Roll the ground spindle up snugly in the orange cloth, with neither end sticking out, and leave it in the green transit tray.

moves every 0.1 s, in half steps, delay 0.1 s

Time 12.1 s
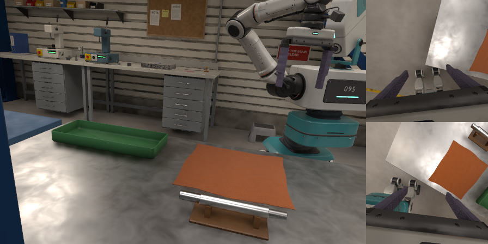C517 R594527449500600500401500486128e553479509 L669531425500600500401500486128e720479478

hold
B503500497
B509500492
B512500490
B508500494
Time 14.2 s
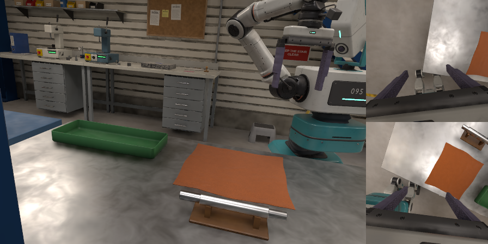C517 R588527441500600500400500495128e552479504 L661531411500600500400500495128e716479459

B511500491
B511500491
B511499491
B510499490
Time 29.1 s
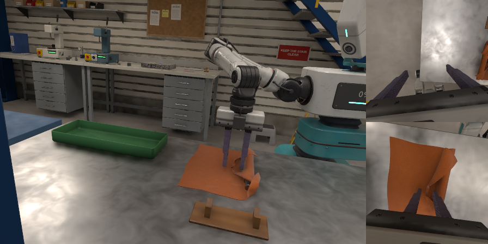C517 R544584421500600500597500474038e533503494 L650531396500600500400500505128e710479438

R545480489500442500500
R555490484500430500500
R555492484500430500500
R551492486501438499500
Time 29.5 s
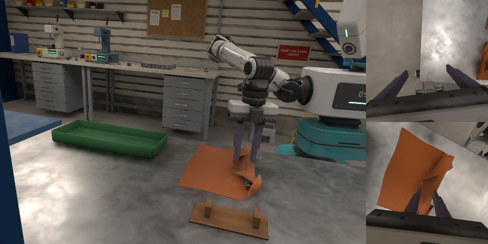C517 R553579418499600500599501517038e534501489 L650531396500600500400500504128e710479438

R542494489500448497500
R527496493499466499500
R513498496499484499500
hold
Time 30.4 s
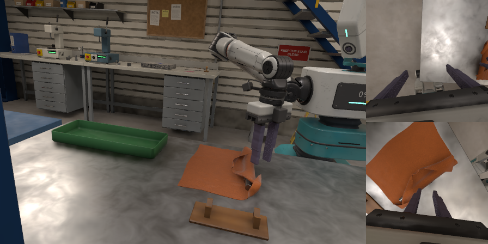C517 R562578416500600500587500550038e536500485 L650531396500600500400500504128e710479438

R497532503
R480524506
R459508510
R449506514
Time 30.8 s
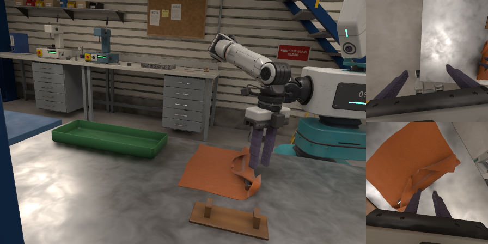C517 R559582416500600500587500550038e533503487 L650531396500600500400500504128e710478438

R446506514
R446506517
R446506517
R446504517
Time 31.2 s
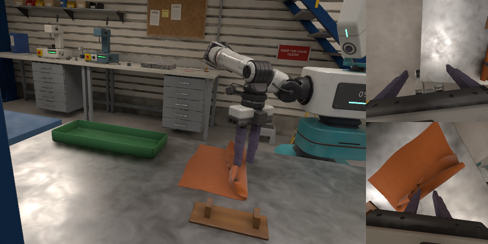C517 R548582419501600499587500550039e530511494 L650531396500600500400500504128e710479438

R443506517501500501497
R445506516501500501496
R445504516501500501509
R445504516
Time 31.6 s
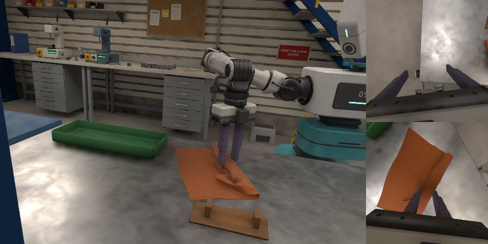C517 R536582423501600500587499549035e529514498 L650531396500600500400500504128e710479438

R452500514
R476484507
R506466497
R544474487
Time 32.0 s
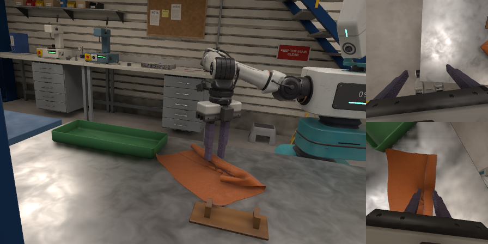C517 R529580425501600500587499549038e530513500 L650531396500600500400500505128e710479438

R569492482
R569502482
R554502486
R533502490
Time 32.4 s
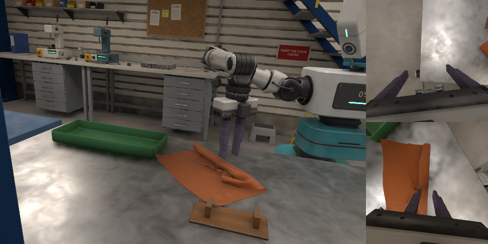C517 R542578421500600501587500550038e530510495 L650531396500600500400500504128e710479438

R514500494
hold
hold
hold
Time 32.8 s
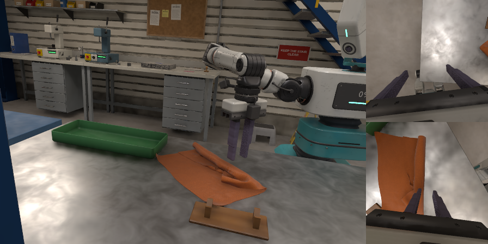C517 R545578420500600500587500549038e531509494 L650531396500600500400500505128e710479438

R484500504500496500532
R469500509500490500500
R462500510500488500500
R462502510500488500500
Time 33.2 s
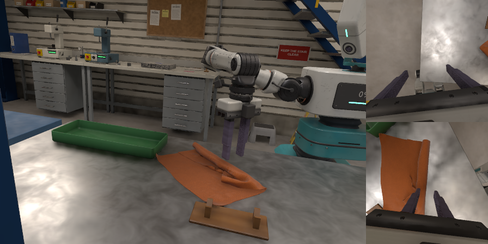C517 R540578422500600500584500554067e530512496 L650531396500600500400500504128e710479438

R473516507500490500500
R486534503
R493542501
R499538501501500501460
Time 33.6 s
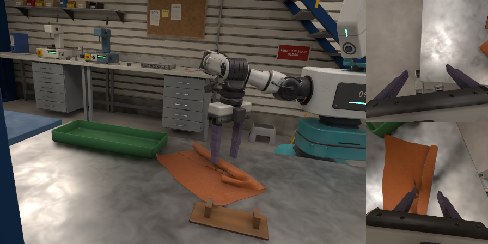C517 R536584423501600500581499558070e529516497 L650531396500600500400500504128e710479438

R501522501501500501460
R500508500499500501460
R500502500499500501460
R500500500500500500460
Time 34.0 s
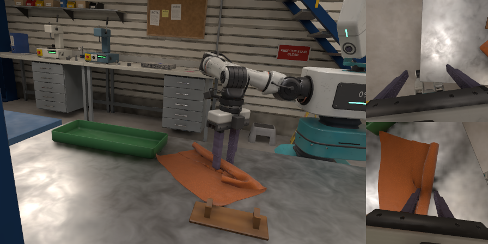C517 R536587423500600500581500558029e528517497 L650531396500600500400500504128e710479438

R501500501501500499490
R499498499500500500490
R499498499500500500490
R500498500500500500490
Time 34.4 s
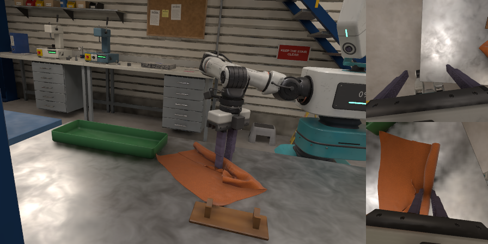C517 R536587423500600501581500558027e528517497 L650531396500600500400500504128e710479438

hold
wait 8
R516496510500506500500
R534496520500514500500
R542496520500520500500
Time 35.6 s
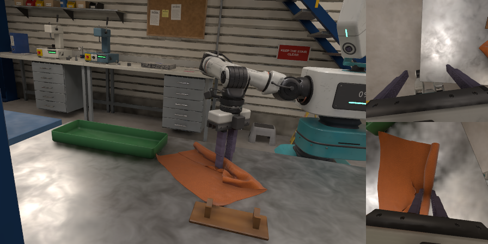C517 R538587424500600501583500556027e529515499 L650531395500600500400500504128e710479438

R544494513500524500500
R541494499499532499500
R538494487499540499500
R538496482500544500500
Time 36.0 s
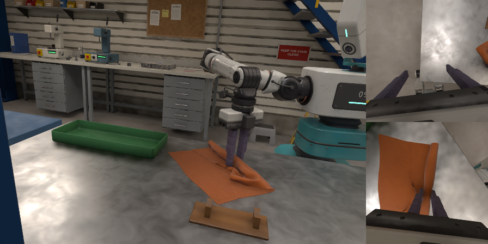C517 R547587426500600500593500537027e529514498 L650531396500600500400500504128e710479438

R537496477500544500500
R537496477499544499500
R538496476499544499500
R538496476499542499500
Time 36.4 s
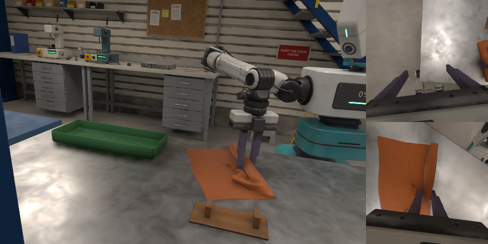C517 R555587421500600501600500504027e531509490 L650531396500600500400500504128e710479438

R535496476497542500500
R533496482497534500500
R530498487500524500500
R518498493500512500500
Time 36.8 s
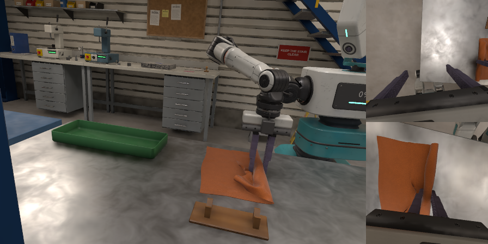C517 R563587417500600500597500477027e535501483 L650531396500600500400500504128e710479438

hold
R500498500499500499500
hold
R500498500500500500521
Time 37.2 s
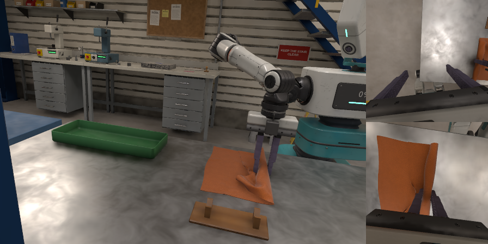C517 R564587416500600500596500473027e535501483 L650531396500600500400500505128e710479438

hold
hold
hold
hold
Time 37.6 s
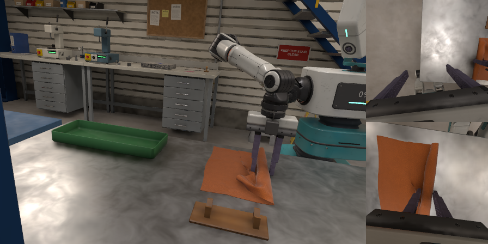C517 R564587416500600500596500473048e535501483 L650531396500600500400500504128e710479438

hold
hold
R500482500
R500458500500500500494
R503454500500490500500
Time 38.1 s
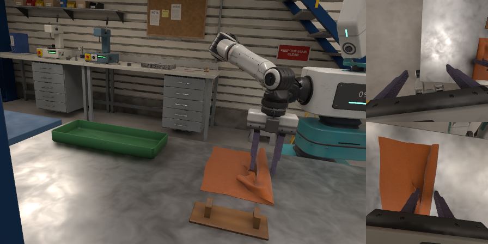C517 R564582416500600500596500473048e536500484 L650531396500600500400500504128e710479438

R504466499500478500500
R506482497500460500500
R506492497500440500500
R507498499500430500500
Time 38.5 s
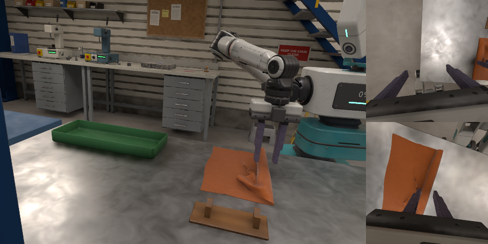C517 R565577416500600500600500503042e536499484 L650531396500600500400500504128e710479438

R508500497500430500500
R510502499500430500500
R510502499500430500500
R508502497500432500500
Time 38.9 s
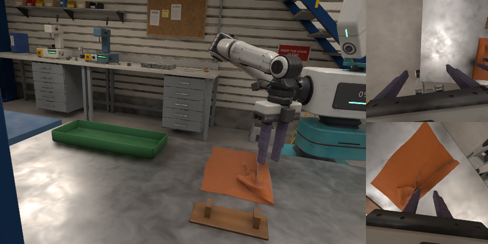C517 R567577415500600500584500554042e535501483 L650531396500600500400500504128e710479438

R508502497501436499500e496512490
R506502497501456499500
R501502499500478500500
hold
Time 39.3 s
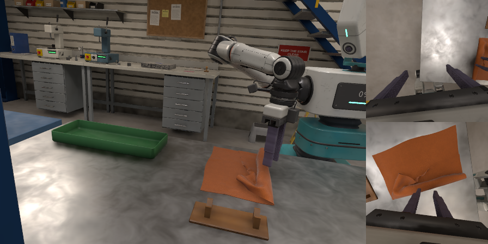C517 R568578415500600500562500579042e535503481 L650531396500600500400500505128e710478438

R501500501500498500500
hold
hold
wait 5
R504518499500496500500
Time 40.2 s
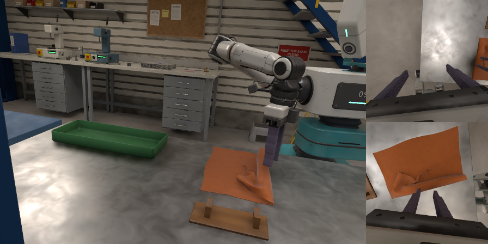C517 R569578415500600500561500579042e535503481 L650531396500600500400500504128e710478438

R503532500500492500500
R482524504500492500500
R459508510
R446504514
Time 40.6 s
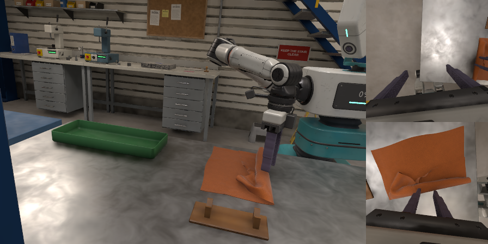C517 R565582416500600500557500582041e533507483 L650531396500600500400500504128e710478438

R443506514
R443506514
R442506516
R441508514
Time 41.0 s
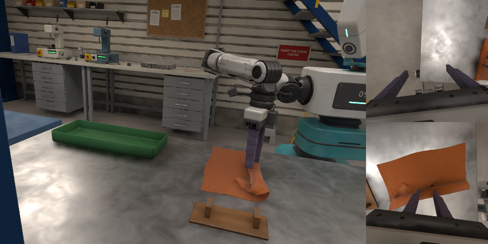C517 R553581418501600500557500582042e529517490 L650531396500600500400500504128e710478438

R449506511
R472490506
R499474501
R528474494
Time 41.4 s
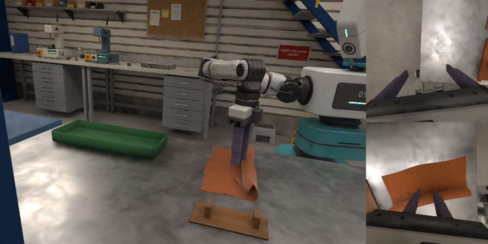C517 R547579420501600500557500582042e528520492 L650531396500600500400500504128e710479438

R551490489e513452479
R551500489
R540502491
R523500494
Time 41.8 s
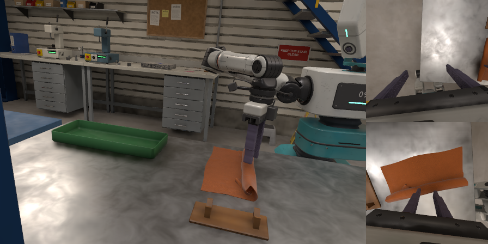C517 R557578418500600501557500582042e530511488 L650531396500600500400500504128e710479438

R511498497
hold
hold
hold
R503518500
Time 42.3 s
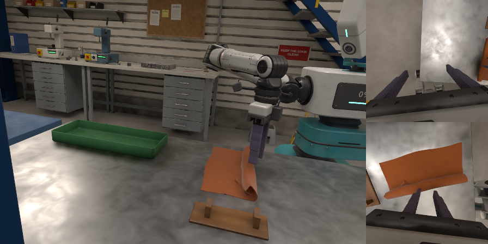C517 R558578417500600500557500582042e531510487 L650531396500600500400500505128e710479438

R503532500500498500500
R486524503
R466506506
R453506510
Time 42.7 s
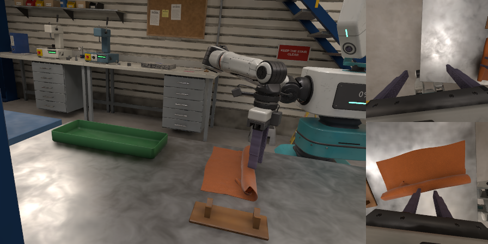C517 R557581418500600500556500583041e529514489 L650531396500600500400500504128e710478438

R449506511
R451506513
R452506511
R452506511
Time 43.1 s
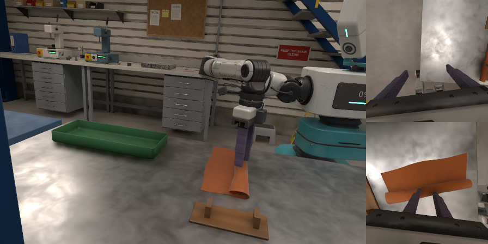C517 R546581420500600499556500583041e527524493 L650531396500600500400500504128e710479438

R451506513
R452506511
R459504510
R477488506
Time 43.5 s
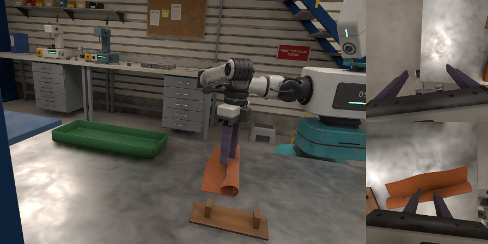C517 R536582422501600500556500583042e526537493 L650531396500600500400500504128e710479438

R501474499
R533476493
R554490489e506434494
R554500489e507450490
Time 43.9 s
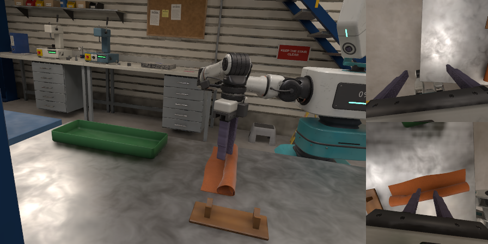C517 R539578422500600500556500583042e527525493 L650531396500600500400500504128e710478438

R541502490
R523500494
R510500499
R504500499
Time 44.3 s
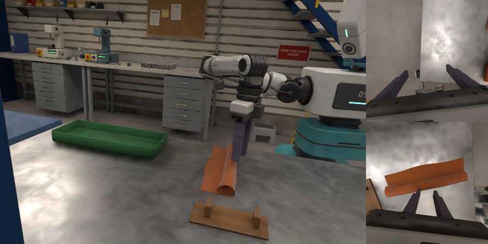C517 R547578420500600501556500583042e528519492 L650531396500600500400500504128e710479438

hold
hold
hold
R497516500500502500500
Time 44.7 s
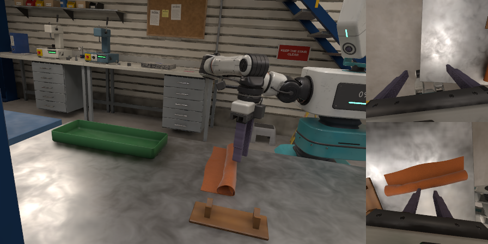C517 R547578420500600500556500583042e528519492 L650531396500600500400500504128e710479438

R493530501500504500500
R476524504
R458506509
R448506513
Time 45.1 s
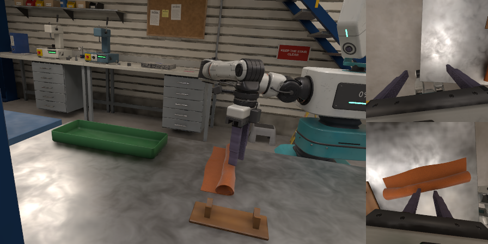C517 R542582421500600500558500582041e527527493 L650531396500600500400500504128e710479438

R446504514
R446504514
R445506513
R446506514e503534503
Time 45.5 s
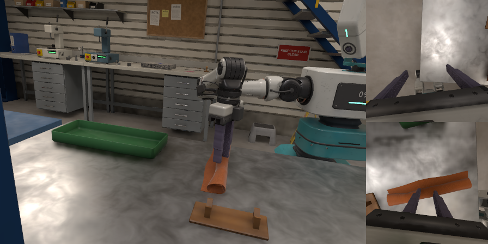C517 R531581423501600500558500582042e527542493 L650531396500600500400500504128e710479438

R451504513
R472492509
R499478501
R528476491
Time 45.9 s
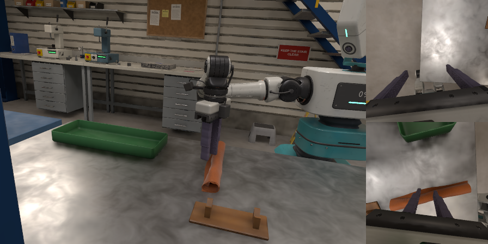C517 R525579425501600500558499582042e526542494 L650531396500600500400500504128e710478438

R549490487
R548500489
R537502491
R521500496
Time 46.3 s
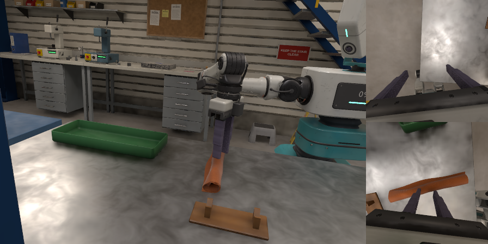C517 R535578423500600501558500582042e526532494 L650531396500600500400500504128e710478438

R510500499
R504500499
hold
hold
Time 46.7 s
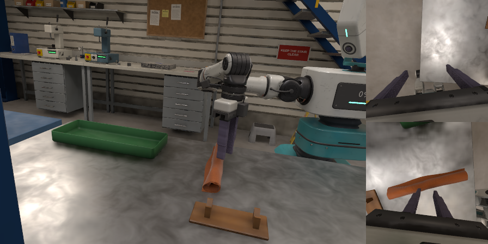C517 R536578422500600500558500582042e526532494 L650531396500600500400500505128e710478438

hold
R501516499500498500500
R500528500500496500500
R480522506
R458508509
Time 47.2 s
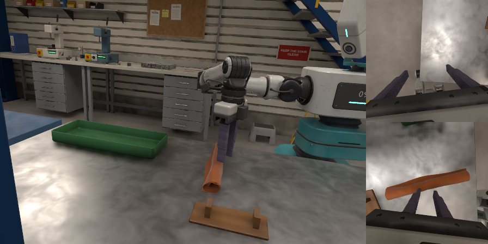C517 R536581422500600500556500583041e526537494 L650531396500600500400500504128e710478438

R446508511e503544503
R443508514e501522507
R443508514e500508508
R443508514e500504506
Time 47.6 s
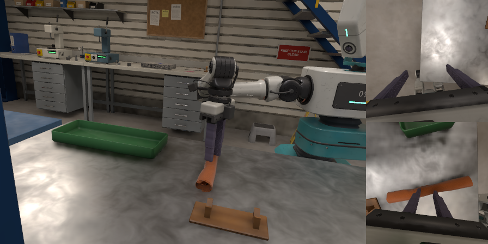C517 R525581425500600499556500583041e527543494 L650532396500600500400500504128e710479438

R443508514
R451506513501500501519
R470490507501504501500
R492476500504514504500
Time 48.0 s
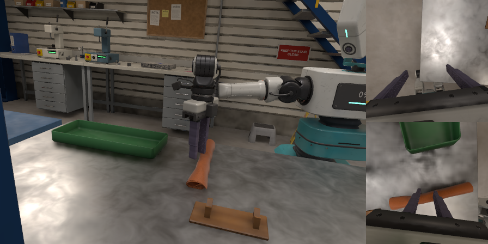C517 R514581427501600501557499582041e527543495 L650531396500600500400500505128e710479439

R506474497513538507500
R510484499520562508500
R511494500521572510500
R516496499523574511500
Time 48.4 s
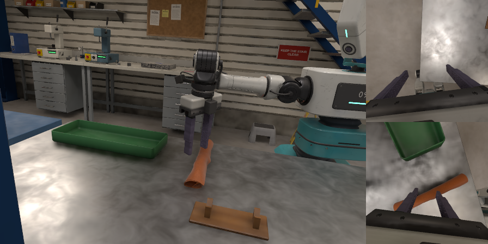C517 R515577427498599512581495558060e527524491 L650531396500600500400500504128e710479439

R517496497524574510500e520432449
R518496496523574508500e524442445
R517496497520570508500e527448448
R514494497518564510500
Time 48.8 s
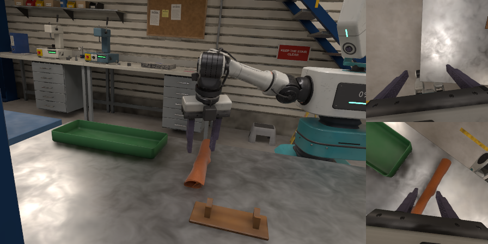C517 R519576427502595530600496505060e533509479 L650531396500600500400500504128e710479439

R511496497511542506500
R504500499506518503500
R501500501501506501500
hold
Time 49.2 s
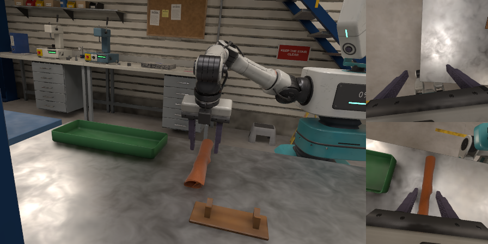C517 R521576426507593537598500479060e535507474 L650531396500600500400500505128e710479439

R500500500
hold
R500504500
R500522503
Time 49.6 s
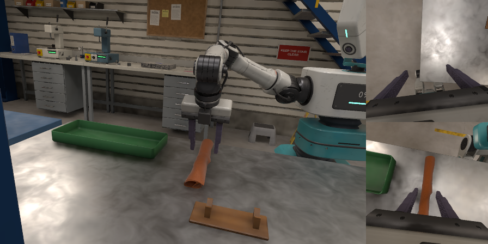C517 R521576426508593536598500479060e535507474 L650531396500600500400500504128e710479438

R499542507500498500500
R499550507
R500546506500496500460
R500528503500498500460
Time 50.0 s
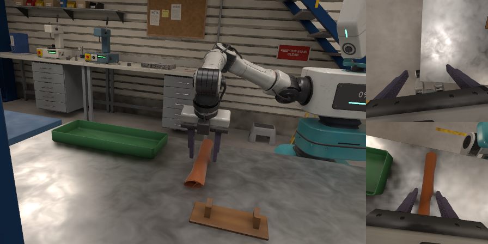C517 R521586428507593537598500480060e533510475 L650531396500600500400500505128e710479438

R500510503499500499460
R500500500499500499500
hold
R500500500501500501460
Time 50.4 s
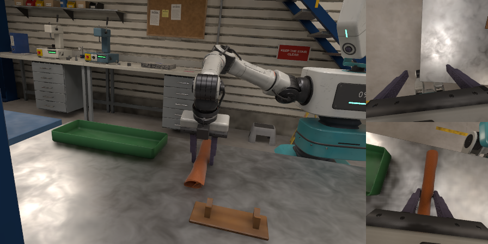C517 R521587428508593536598500481029e533511476 L650531396500600500400500504128e710479438

R500500500500500500490
R500500500500500500490
R500500500500500500490
hold
hold
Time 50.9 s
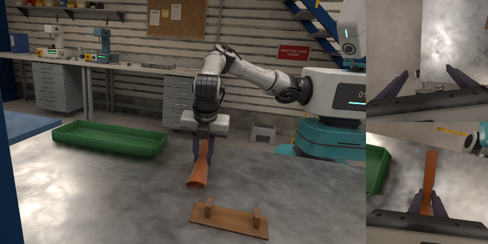C517 R521587428507593536598500481029e533511475 L650531396500600500400500504128e710479438

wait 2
R500472500
R500444500
R494424503500498500500e513464501
R480418509500490500500e520452497
